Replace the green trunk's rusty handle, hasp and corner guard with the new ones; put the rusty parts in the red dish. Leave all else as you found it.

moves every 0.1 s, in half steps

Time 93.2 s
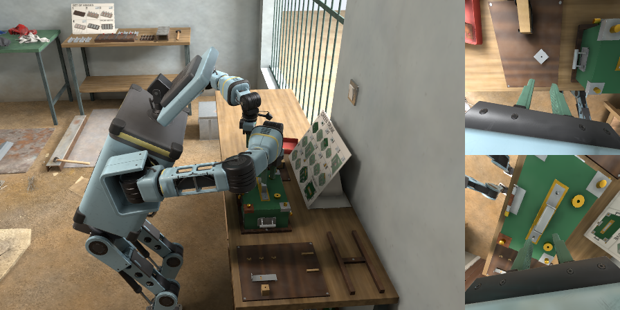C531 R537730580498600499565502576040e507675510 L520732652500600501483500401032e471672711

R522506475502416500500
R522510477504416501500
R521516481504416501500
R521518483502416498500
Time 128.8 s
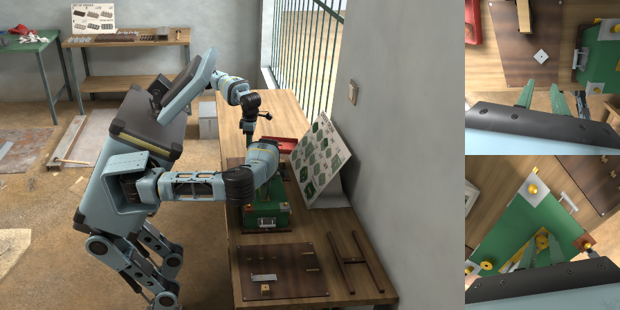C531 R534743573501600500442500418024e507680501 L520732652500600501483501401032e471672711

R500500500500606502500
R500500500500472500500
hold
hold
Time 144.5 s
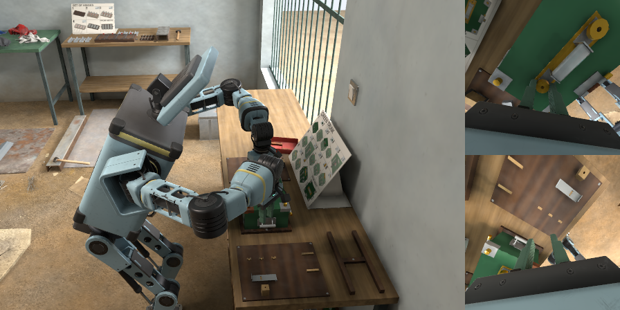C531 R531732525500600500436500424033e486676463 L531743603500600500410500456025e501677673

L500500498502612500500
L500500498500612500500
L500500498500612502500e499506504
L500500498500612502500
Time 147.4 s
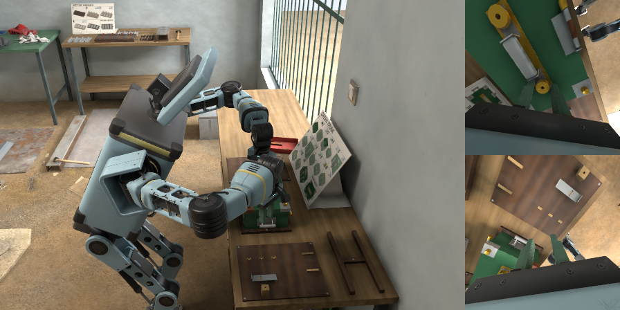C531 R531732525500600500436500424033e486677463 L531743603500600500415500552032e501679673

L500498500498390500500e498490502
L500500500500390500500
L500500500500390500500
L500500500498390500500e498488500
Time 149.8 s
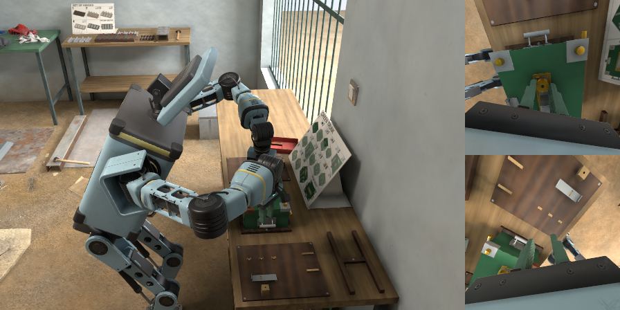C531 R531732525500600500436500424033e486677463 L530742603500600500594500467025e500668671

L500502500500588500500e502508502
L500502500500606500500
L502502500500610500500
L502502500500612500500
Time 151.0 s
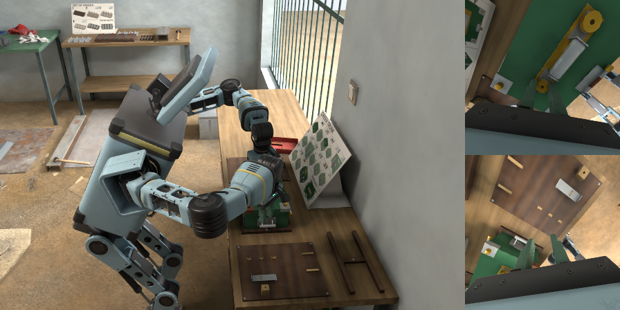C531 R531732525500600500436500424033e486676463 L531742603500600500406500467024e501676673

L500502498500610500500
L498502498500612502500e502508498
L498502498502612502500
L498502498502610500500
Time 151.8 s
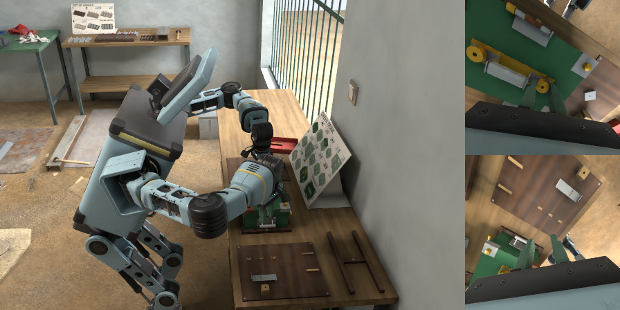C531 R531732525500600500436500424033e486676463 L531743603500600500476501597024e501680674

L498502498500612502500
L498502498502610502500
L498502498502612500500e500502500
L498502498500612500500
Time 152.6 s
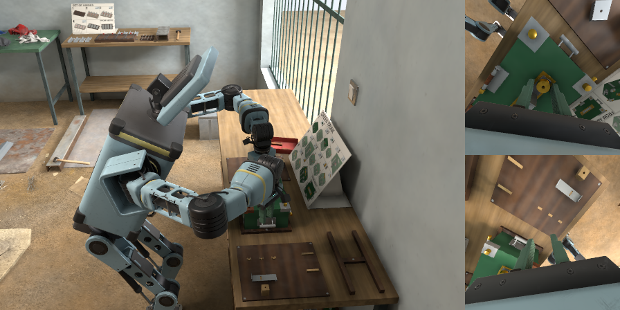C531 R531732525500600500436500424033e486676463 L531743603500600500583500555033e502683674

hold
hold
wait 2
L500500500500454500500
L500500500500408500500e500494498
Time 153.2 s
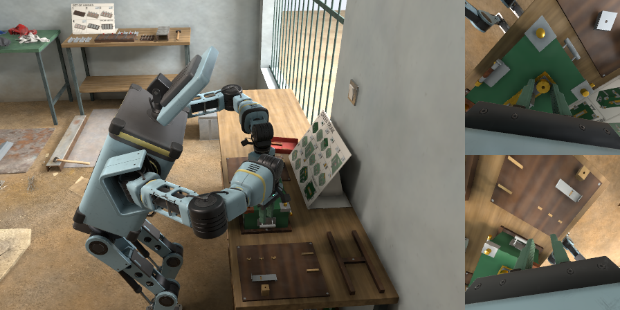C531 R531732525500600500436500424033e486676463 L531743603500600500568500573033e502683674

L500500500500392500500
L500498500500390500500
L500500502500388500500e498488502
L500500502500388500500
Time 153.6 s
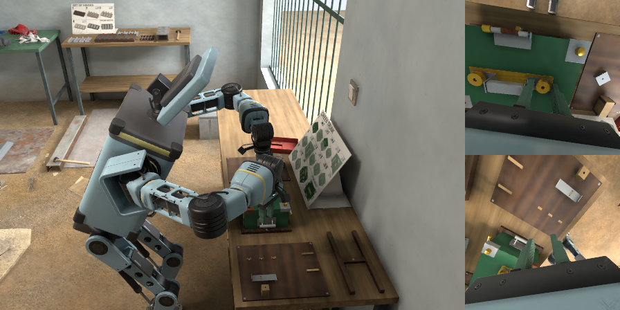C531 R531732525500600500436500424033e486676463 L531743603500600500492500600033e502681674

L500500500498390498500
L500500500498390498500
L500500500500388500500e498486500
L500500500500390500500
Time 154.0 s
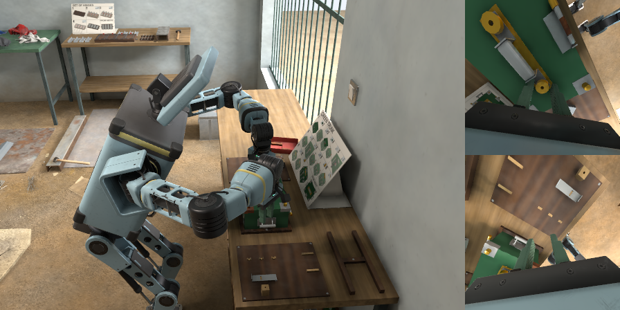C531 R531732525500600500436500424033e486676463 L531743603500600500420500561033e501679674

L500500500500390500500
L500500500498390500500
L500500500498388500500e498488500
L500500500500388500500
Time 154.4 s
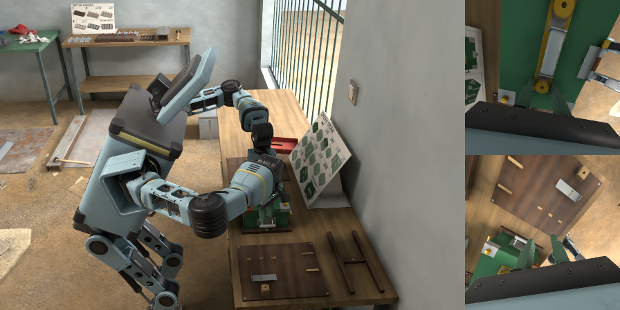C531 R531731525500600500436500424033e486676463 L531743603500600500402500482033e501677674

L500498498500390500500
L500502500500390500500
L500500500500390498500e498486500
L500500500500390498500
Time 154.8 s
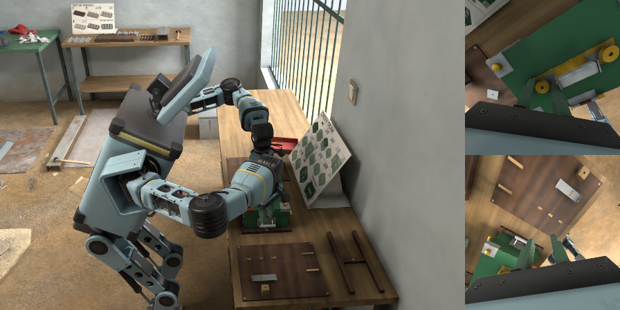C531 R531732525500600500436500424033e486676463 L531743603500600500447500415033e501675673

L500498500498390500500
L500498500498390500500e496484497
L500500500500388500500
L500500500500388500500
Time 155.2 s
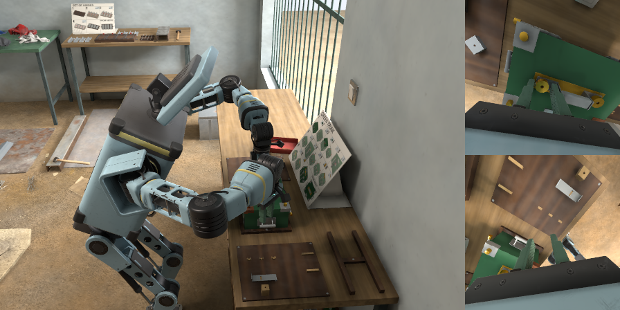C531 R531732525500600500436500424033e486676463 L530743603500600500528500404033e501672672

L500502500500390500500
L502500500500390500500e497482495
L500500500498390500500
L500498500498396500500
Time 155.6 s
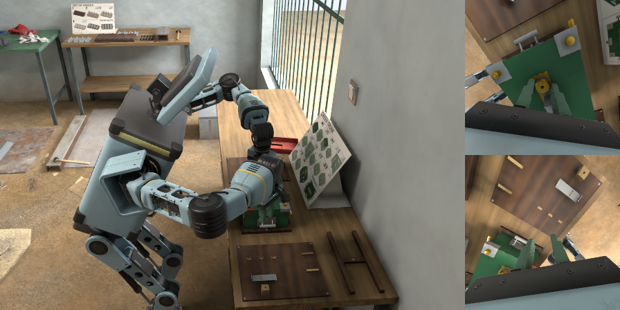C531 R531732525500600500436500424033e486676463 L531743603500600499590500455033e500669671

L500498500500434500500
hold
hold
L500500500500500500487
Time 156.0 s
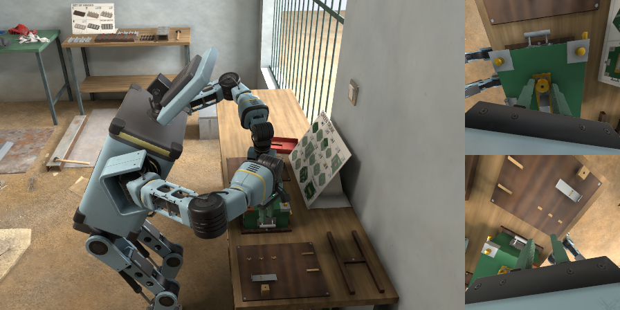C531 R531732525500600500436500424033e486676463 L531743603500600500596500473031e500668671

hold
hold
hold
L500500500500508500500
L500502500500548500500
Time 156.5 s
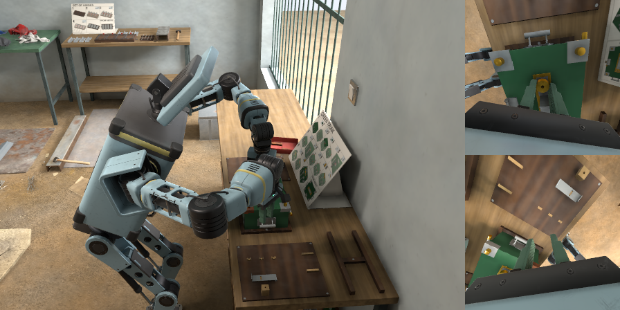C531 R531732525500600500436500424033e486676463 L531743603500600500596500472025e500668671

L500502500500588500500
L500502500500606500500e502508500
L500502500502610500500
L500502500502612500500
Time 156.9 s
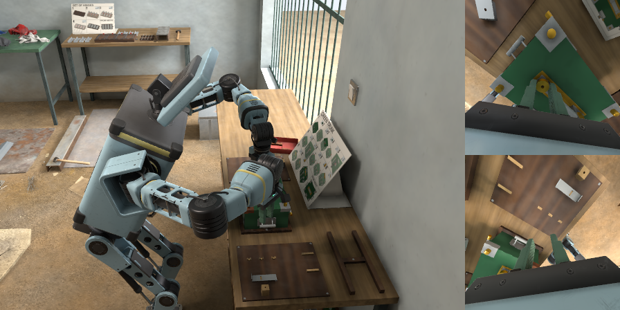C531 R531732525500600500436500424033e486677463 L530743603500600500552500415025e500671672

L500502500500612500500
L500502500500610500500
L500502498500610500500
L500502498500610500500e502510500
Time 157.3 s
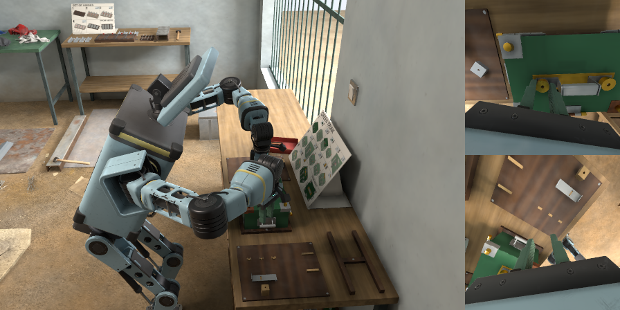C531 R531732525500600500436500424033e486677463 L531743603500600500472500404025e501675673

L500502498500612500500
L500502498502612500500
L500502498502610500500
L500502498500610500500
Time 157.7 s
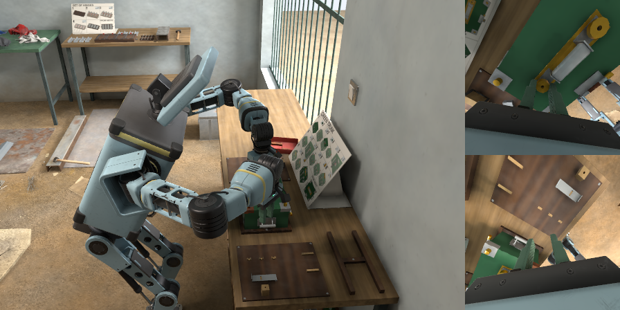C531 R531732525500600500436500424033e486677463 L531743603500600500410500457025e501677673

L500502498500612500500e499506504
L498502498500612502500
L498502498500610502500
L498502498500610502500
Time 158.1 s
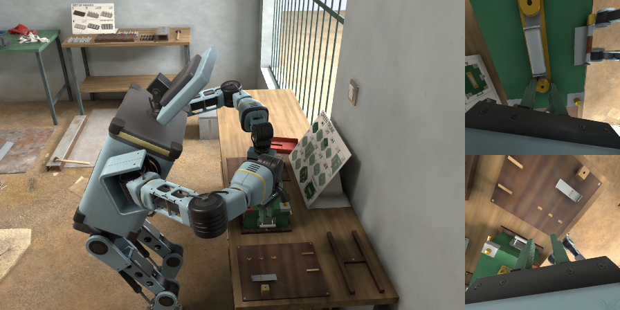C531 R531732525500600500436500424033e486676463 L531743603500600500407500538025e501679674

L498502498500612502500
L498502498502612502500e503506496
L498502498502610500500
L498502498500610500500
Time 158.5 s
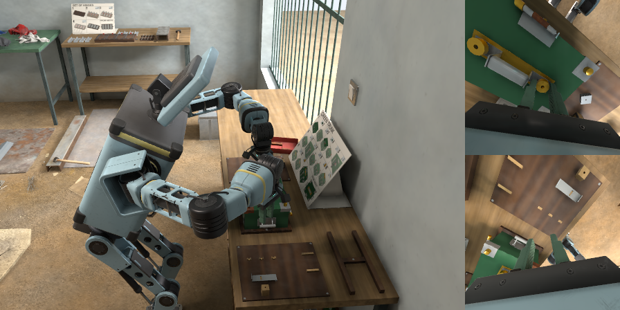C531 R531732525500600500436500424033e486677463 L531743603500600500466500594025e501681674

L498502498500612502500e500506502
L498502498502612502500
L498502498502612502500
L498502500500610500500
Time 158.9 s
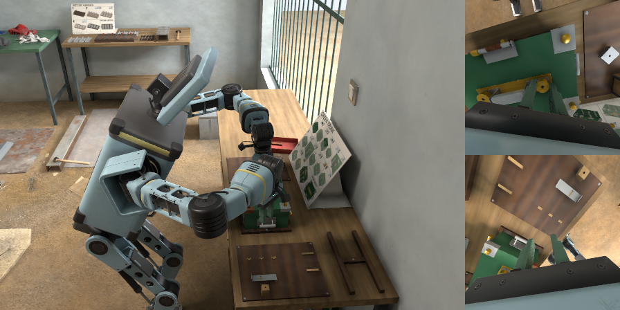C531 R531732525500600500436500424033e486676463 L531743603500600500547500588025e502682674

L498502500500602500510
L498502500500564500507e500500500
L498502500500524500500
L500500500
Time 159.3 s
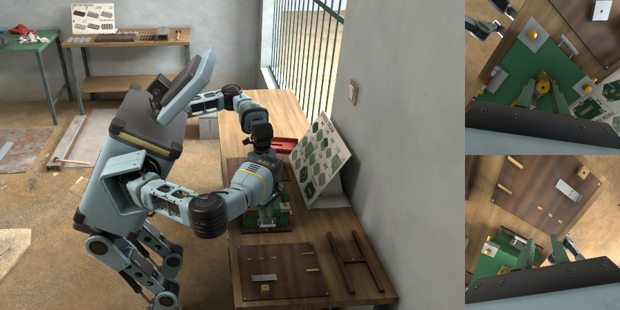C531 R531732525500600500436500424033e486676463 L530743603500600499583500555032e502683674

hold
hold
hold
L500500500500454500500
L500500500500406500500
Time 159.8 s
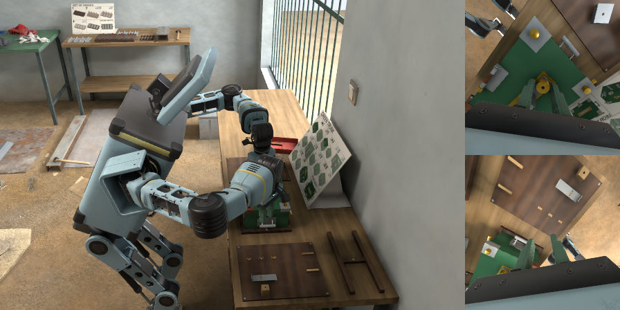C531 R531732525500600500436500424033e486676463 L531743603500600500575500566032e502683674

L500500500500390500500e501490496
L500500500500390500500
L500500500500390500500
L500500500498390500500
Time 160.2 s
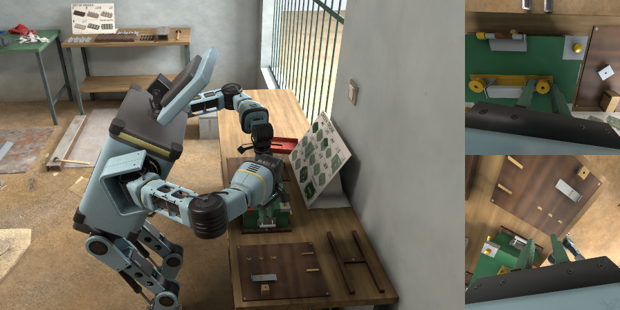C531 R531732525500600500436500424033e486677463 L531743603500600500502500600032e502682674

L500500500498388500500e498488502
L500500500500388500500
L502498500500390500500
L502500500500390500500
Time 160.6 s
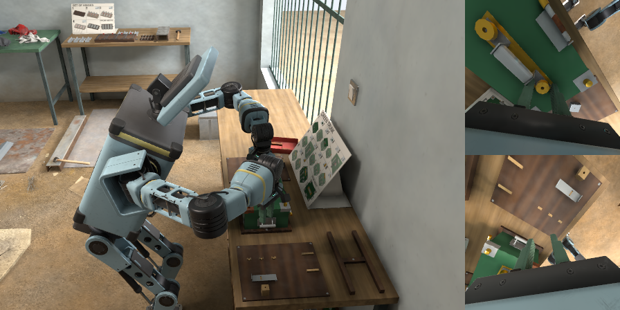C531 R531732525500600500436500424033e486676463 L531743603500600500427500569032e501680674

L500500500498388500500
L500500500498390498500e498486500
L500500500500390500500
L500500500500390500500
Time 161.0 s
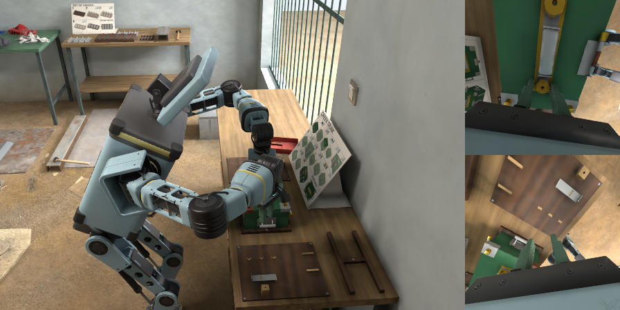C531 R531732525500600500436500424033e486677463 L531743603500600500400500492032e501678673

L500500500500388500500
L500500500500388500500e498486498
L500500500500390500500
L500498500500390498500
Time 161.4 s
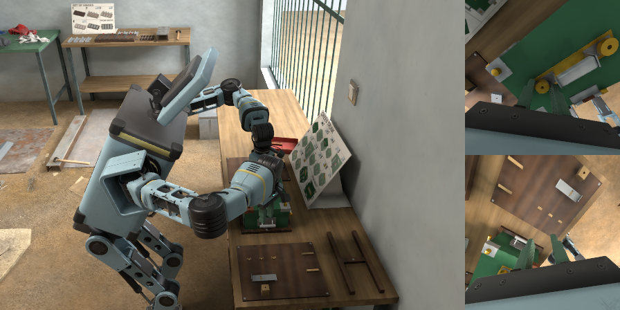C531 R531732525500600500436500424033e486677463 L531743603500600500439500421032e501675673

L500500500500390498500
L500500500498390500500e501488496
L502500500498390500500
L502500500500388500500
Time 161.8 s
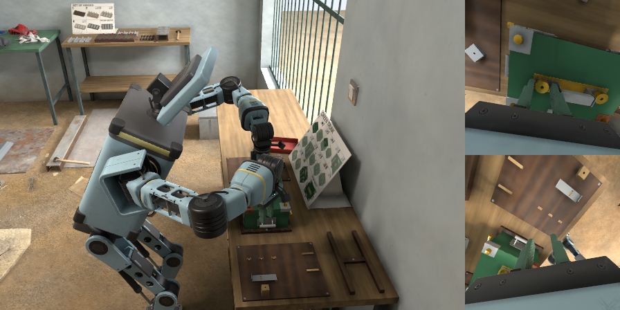C531 R531731525500600500436500424033e486676463 L531743603500600499518499402032e501673672

L500502500500388500500e499486492
L500498500500390500500
L500498500498390500500
L500498500498398500500e497482495
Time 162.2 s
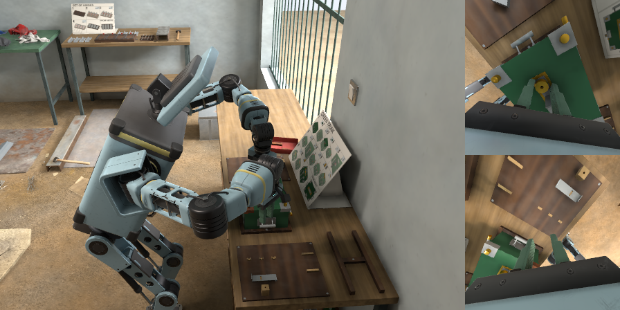C531 R531732525500600500436500424033e486676463 L531743603500600500585500447032e500670671

L500502500500436500500
L500500500500476500500
hold
L500500500500500500488
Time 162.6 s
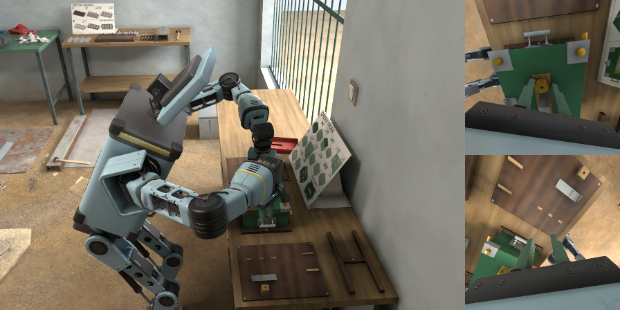C531 R531732525500600500436500424033e486676463 L531743603500600499597500474032e500668671

hold
hold
hold
hold
hold
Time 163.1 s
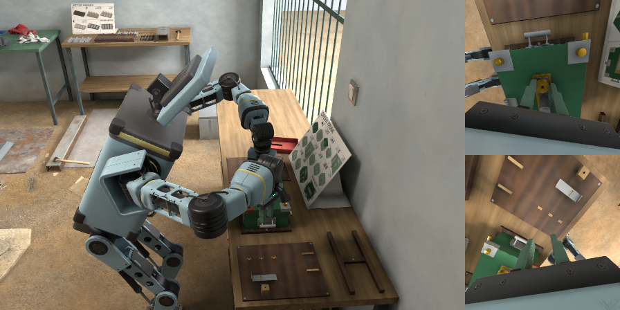C531 R531732525500600500436500424033e486676463 L531743603500600500597500474025e500668671

L502500500500548500500
L502500500500594500500
L502500500502608500500
L502500500502610500500
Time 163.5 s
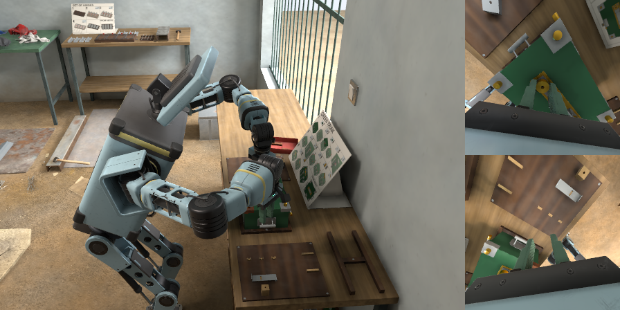C531 R531732525500600500436500424033e486676463 L531743603500600500561500421025e500671672

L500500498500610500500
L500500498500610500500e502510502
L500502498500610500500
L500502498500610500500
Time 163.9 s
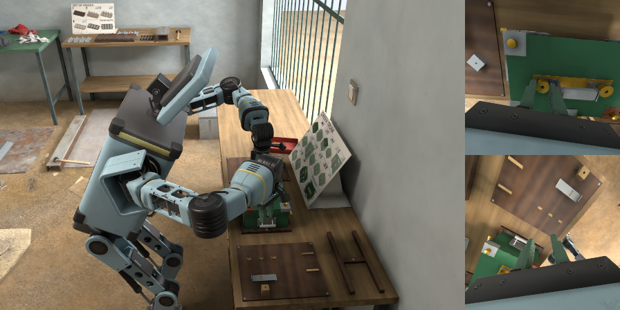C531 R531732525500600500436500424033e486676463 L531743603500600500483500402025e501674673

L500502498500610500500
L500502498502610500500e502508498
L500502498502610500500
L500502498500610500500
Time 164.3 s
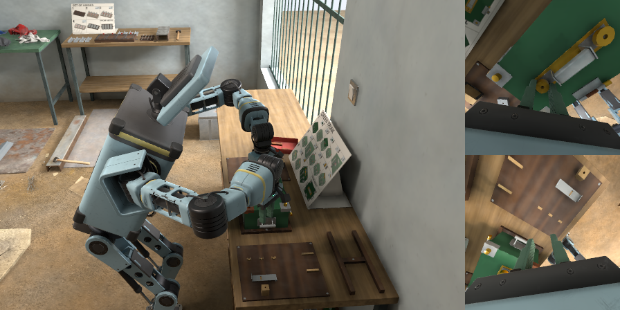C531 R531732525500600500436500424033e486676463 L531743603500600500416500446025e501676673

L500502498500610500500
L500502498500610500500e500504502
L500502498500610500500
L500502498500610500500
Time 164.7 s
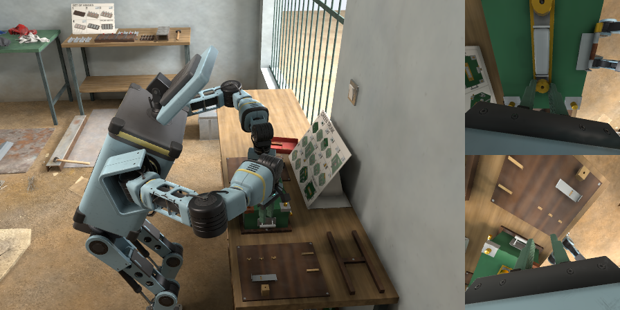C531 R531732525500600500436500424033e486676463 L531743603500600500403500526025e501678673

L500502498500610502500
L500502498500610502500
L500502498500610500500
L500502498500610500500e502506498
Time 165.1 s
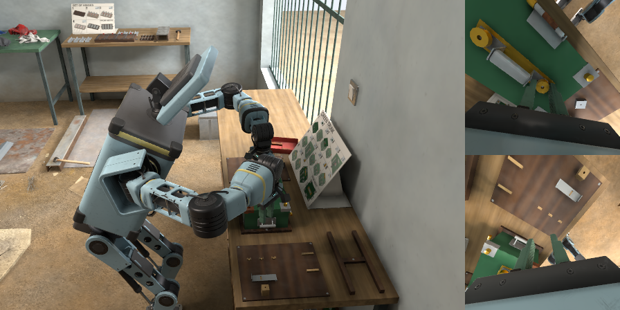C531 R531732525500600500436500424033e486676463 L531743603500600499454501589025e501681674

L500502498500610500500
L500502498502610500500
L500502498502610500500e500504500
L500502498500606500500
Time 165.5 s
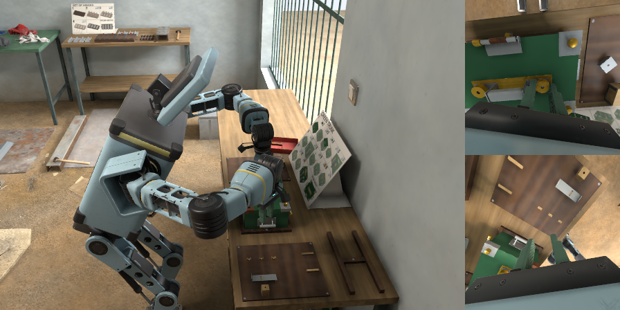C531 R531731525500600500436500424033e486677463 L531743603500600500533500594024e502682674

L498502498500580500500
L498502500500554500500
L500500500500488500500
L502500500500470500500
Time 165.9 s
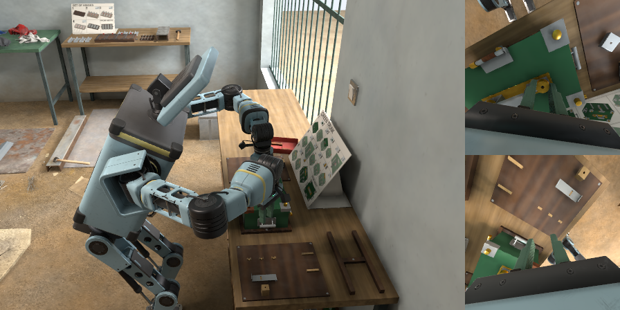C531 R531732525500600500436500424033e486677463 L531743603500600500549500587024e502683674

hold
hold
hold
R496498512500478500495 L500500500500498500510
R490494523498454498500 L500500500500498500509
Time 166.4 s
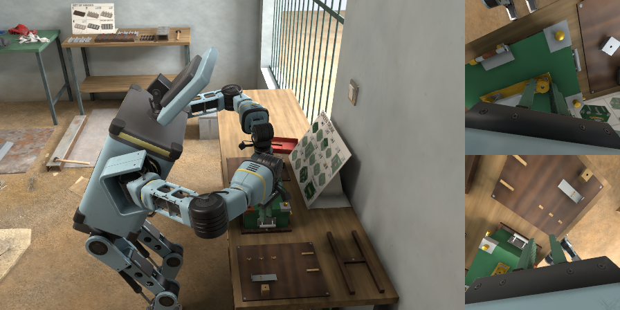C531 R531731527500600500445500417028e486677463 L531743603500600500549500587034e502683674

R487492532498436498500
R484490540498422500500
R481490544496416499500e518490525
R477492543496416499500e516486525 L500496500
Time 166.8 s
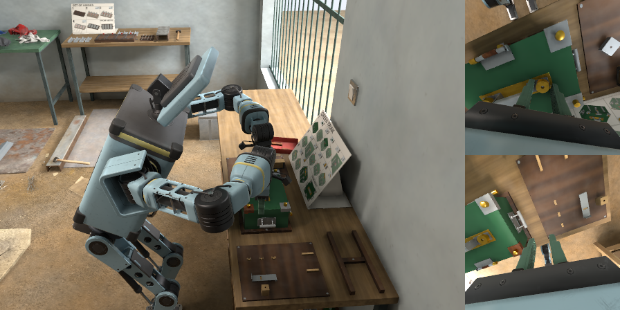C531 R527729535502600497500497400028e490675468 L531743603500600500548500588033e502683674

R475492543498414502500 L500474502
R473490542497414504500 L498452510500498500500
R469494544497414504500 L489454541500490500500e480470537
R468498546497414506500 L482470576500482500500
